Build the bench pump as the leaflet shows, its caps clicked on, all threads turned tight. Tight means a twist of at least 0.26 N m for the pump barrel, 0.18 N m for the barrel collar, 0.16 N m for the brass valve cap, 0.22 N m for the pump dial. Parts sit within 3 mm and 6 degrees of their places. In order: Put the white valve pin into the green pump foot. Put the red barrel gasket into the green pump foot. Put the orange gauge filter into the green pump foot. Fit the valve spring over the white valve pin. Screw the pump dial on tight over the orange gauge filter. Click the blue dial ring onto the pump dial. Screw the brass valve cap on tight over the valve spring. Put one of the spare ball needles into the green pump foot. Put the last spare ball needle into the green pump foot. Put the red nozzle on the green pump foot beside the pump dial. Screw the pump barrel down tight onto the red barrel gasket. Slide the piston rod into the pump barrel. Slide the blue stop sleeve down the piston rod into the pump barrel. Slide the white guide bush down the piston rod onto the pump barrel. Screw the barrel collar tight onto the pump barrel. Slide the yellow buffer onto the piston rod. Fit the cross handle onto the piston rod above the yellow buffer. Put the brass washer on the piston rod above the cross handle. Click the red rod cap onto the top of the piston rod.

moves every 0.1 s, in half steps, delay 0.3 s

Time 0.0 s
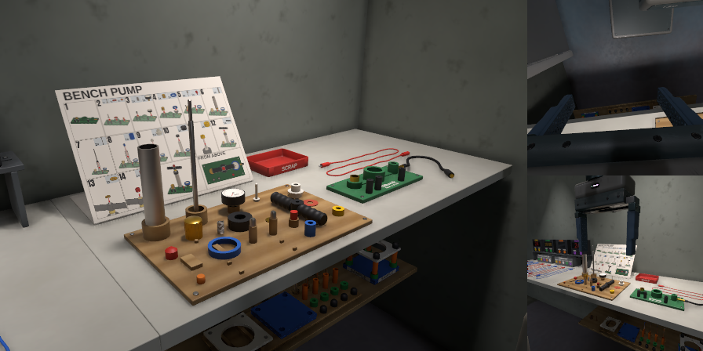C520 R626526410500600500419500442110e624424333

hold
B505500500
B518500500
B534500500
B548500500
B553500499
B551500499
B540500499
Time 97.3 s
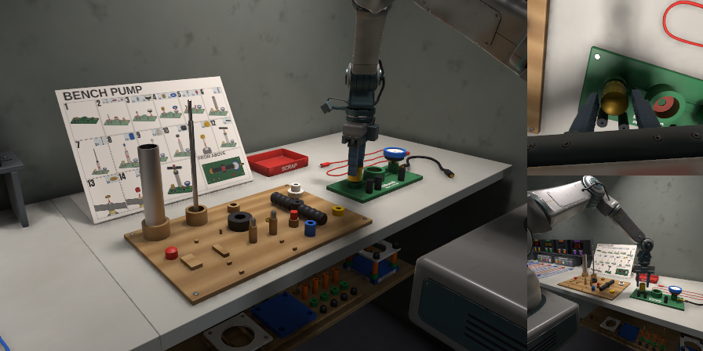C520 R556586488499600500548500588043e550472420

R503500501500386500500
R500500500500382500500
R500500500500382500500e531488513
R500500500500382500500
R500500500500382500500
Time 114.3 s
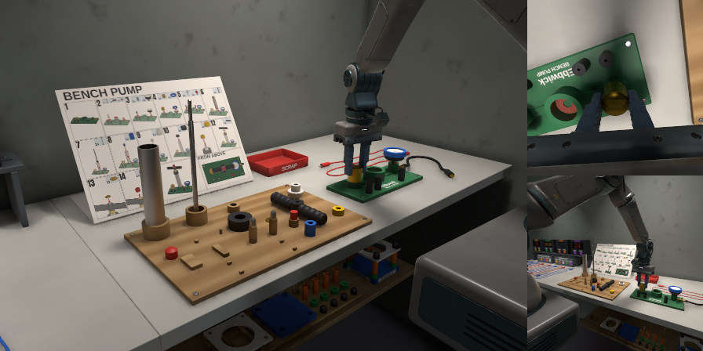C520 R556586488500600500406500467033e574465429

R502498499500618500500
R502498499500618500500
R502498499502618499500
R502498499502618499500
R502498499500618500500
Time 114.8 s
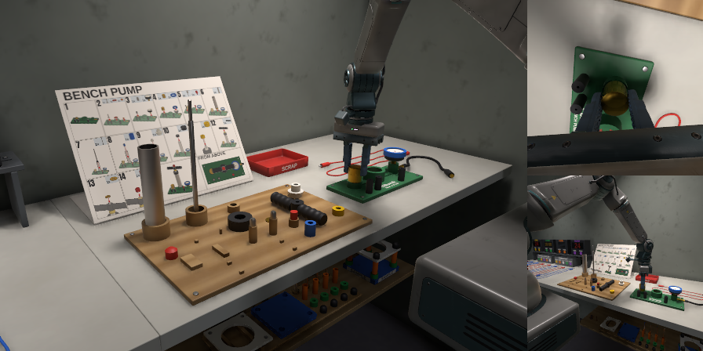C520 R556586488500600500424500565033e564466425

R502498499500620500500
R502498499502620499500
R500498500499608498500
R497498499500588500500
R500500500500562500500
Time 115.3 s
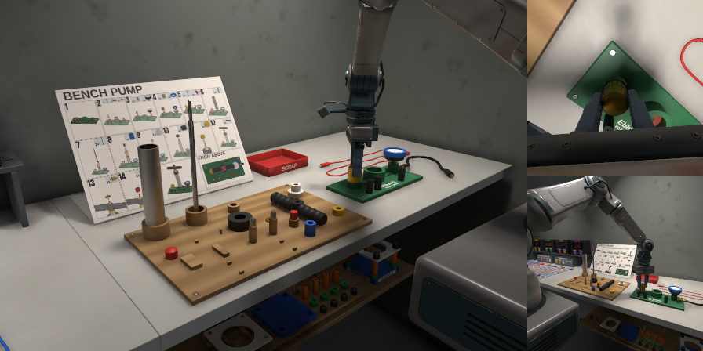C520 R556586488499600500517500599034e554470421

R502500499500546500500
R502500499500530500500
R500500500500516500500
hold
R500500500
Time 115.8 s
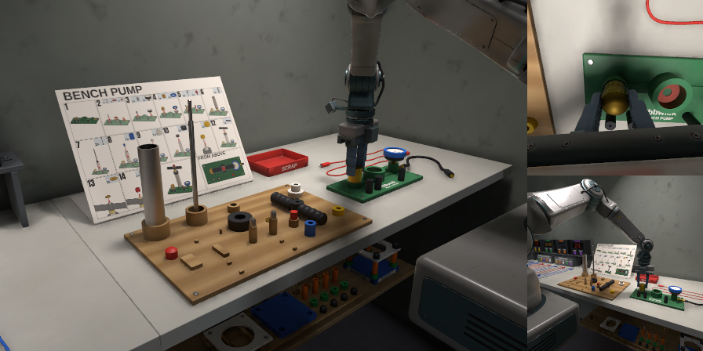C520 R556586488500600500570501571034e547474419

hold
hold
hold
R500502500
hold
hold
R500502500500502500512
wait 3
R500486500
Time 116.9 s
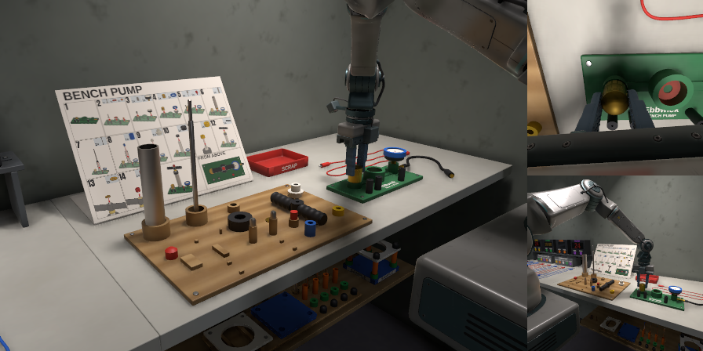C520 R556586488499600500573501569044e547474419

R499460498e498482483
R493442490500492500500
R478442475500480500500
R465460462500470500500
R457484452500466500500
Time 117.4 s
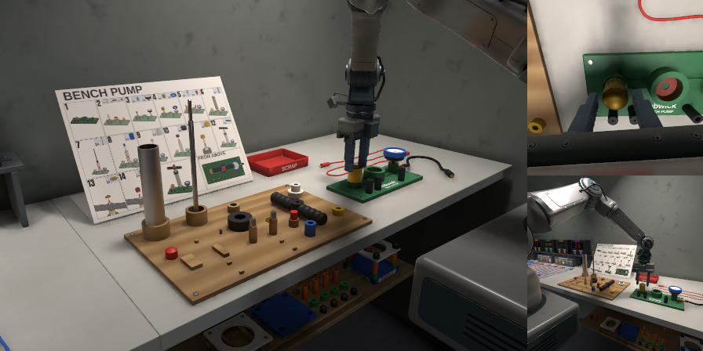C520 R556582488499600500573501568045e547473418

R454500450500462500480
R454504450500460500500
R456504451500460500500
R454506450500462500500
R454506450500462500500
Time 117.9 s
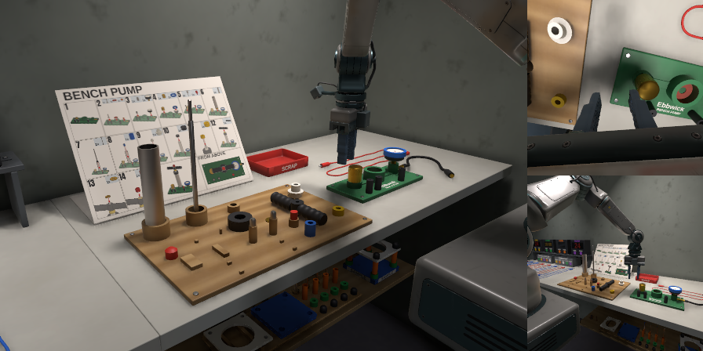C520 R546575477499600500551500586025e546464408

R454504450500460500500
R455504449500460500500
R454504450500462500500
R454506450500462500500
R454504450500462500500
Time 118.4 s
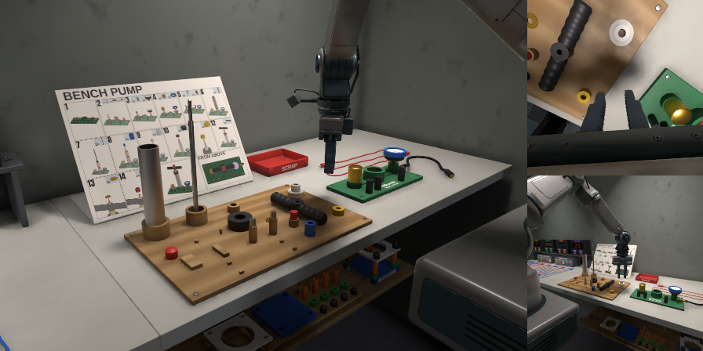C520 R535576464499600500518500598025e544459400

R455506449499462498500
R454504450500460500500
R454504450500460500500
R455504451500462500500
R454506450500462500500
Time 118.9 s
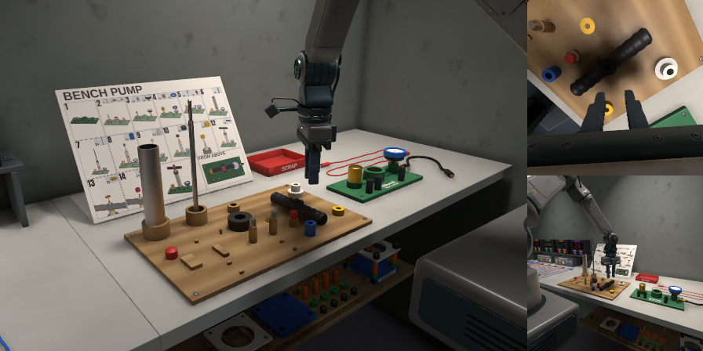C520 R523578451500600500484500599025e542456393

R454506450500462500500
R454504450500460500500
R454504450498460501500
R454504450498462501500
R455504451500462500500
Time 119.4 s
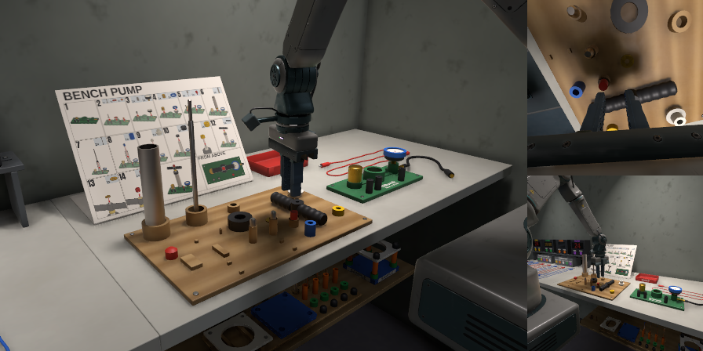C520 R513579439500600501454499589025e540455386

R455504451500462500500
R454504450500462500500
R459504456500466500500
R468504465500472500500
R480502479500482500500
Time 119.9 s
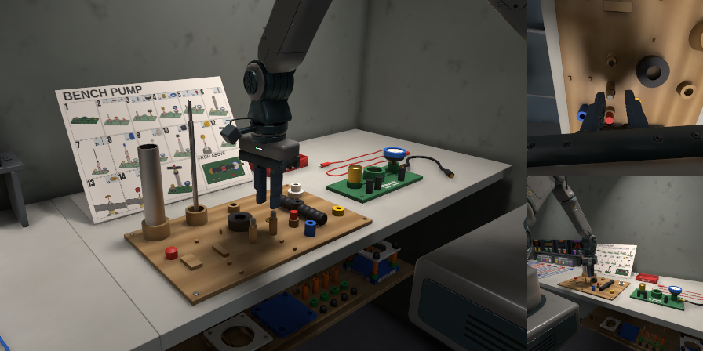C520 R500580425500600500424500565025e538455381

R491500491
R498500496
hold
hold
R500518500
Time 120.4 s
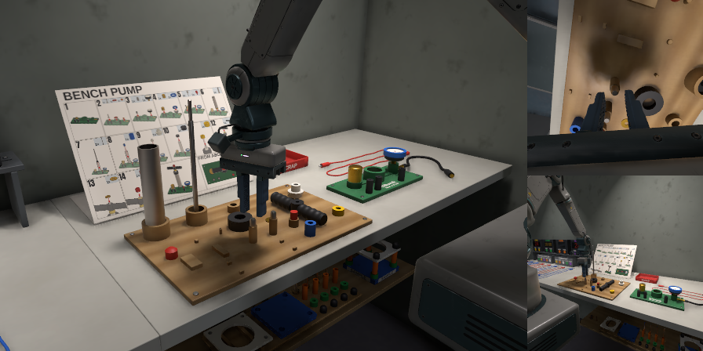C520 R494581418500600500414500551025e536455378

R499534498
R499532498
R500516500
R501506502
hold
R500500500
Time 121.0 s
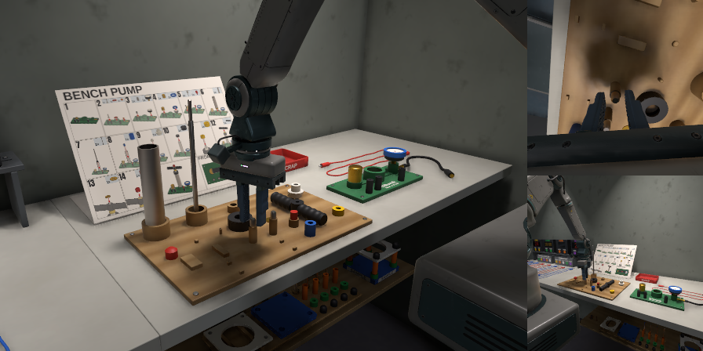C520 R494586418500600500414500551025e534458379

R502498499500500500483
hold
R500500500
hold
hold
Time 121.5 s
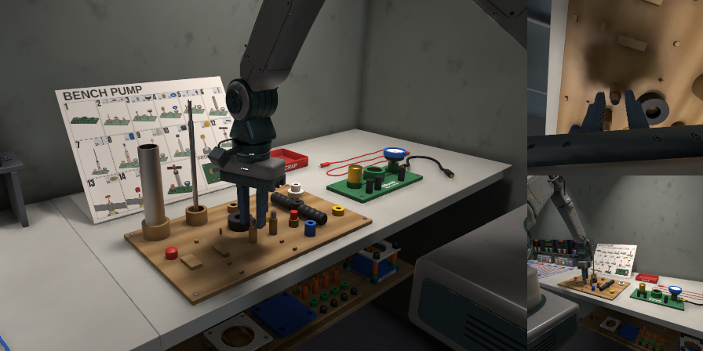C520 R494586418500600500414500551014e533458379

hold
R500478500
R501454502
R503438501
R506436503
R521446518500496500500
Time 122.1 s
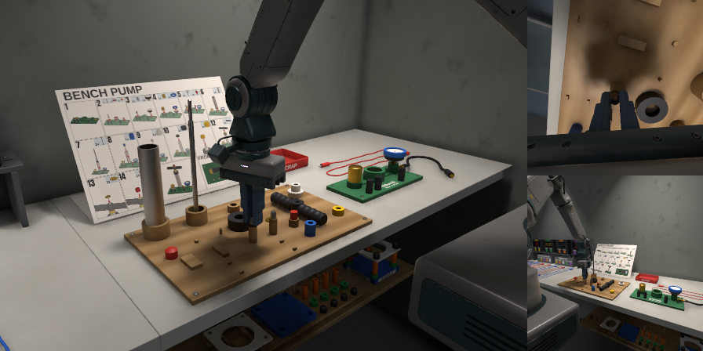C520 R494584418500600500414500551011e534458379

R542460537500494500500
R564482555499492498500
R578498563499490498500
R583508570500488500500
R584508571500488500500
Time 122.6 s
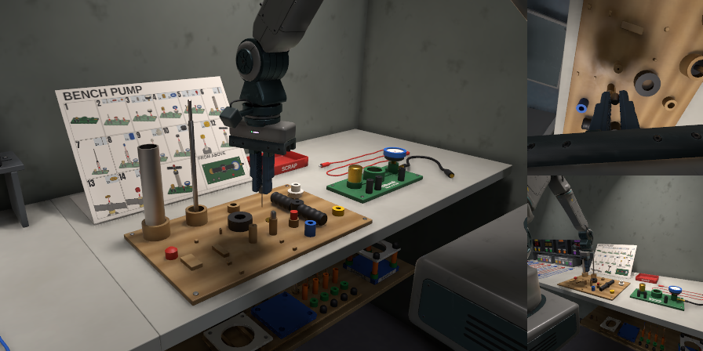C520 R498571421499600500413499549011e542449377

R584508571500488500500
R585508569500488500500
R585508569500488500500
R584508571500488500500
R584510571500488500500
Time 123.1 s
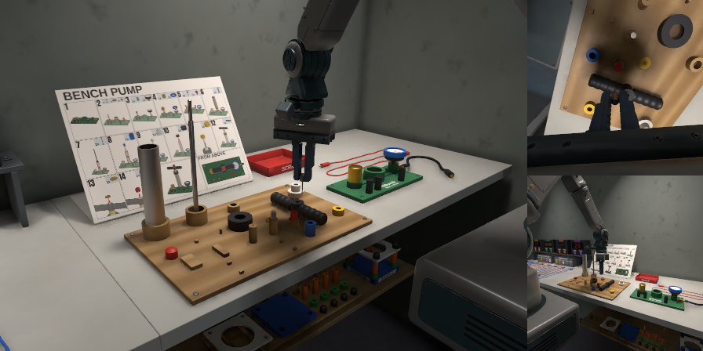C520 R518572439500600500409500541011e551447390

R583510570500488500500
R583508570502488499500
R583506570502488499500e534514548
R583508570500488500500e534516548
R580508567500488500500e538520548
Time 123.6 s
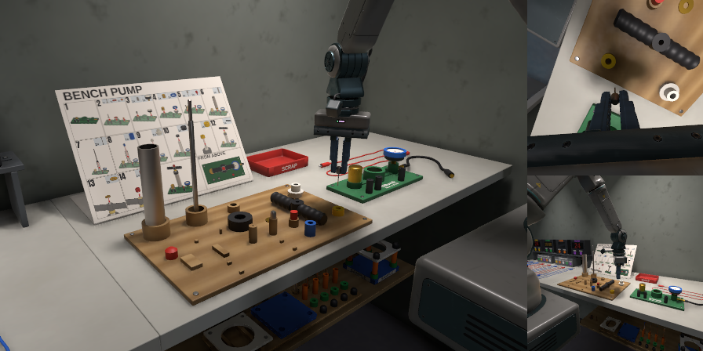C520 R540574458499600500405499530011e561449404

R568506557500490500500
R549504542
R524502521502496499500
R508502507
hold
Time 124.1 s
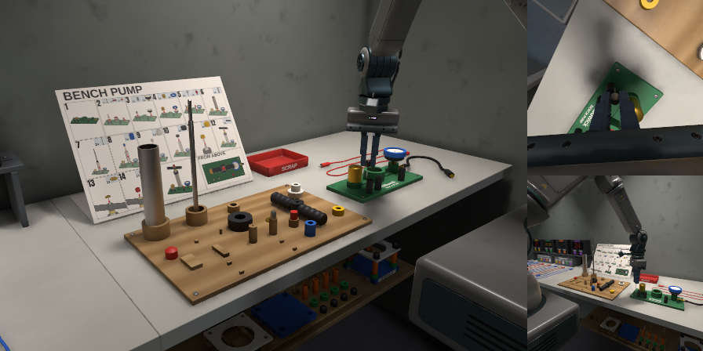C520 R561576476499600500402499520011e570453416

hold
R500506500
R499512498
R497514499
R498510501
